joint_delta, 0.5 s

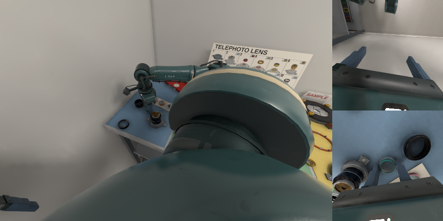R joints 32 73 -38 115 -105 92 -27, 375 -371 870, 0 0 -100, 87 -49 0, 43. L joints 77 46 -73 127 87 -102 80, 347 152 958, 1 1 -100, 0 100 1, 110. Torso joints 376. Base. Head -58 47. Camera 72 -67 1304, 36 -58 -73, -85 -53 0

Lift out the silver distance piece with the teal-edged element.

R496500498497498493496515
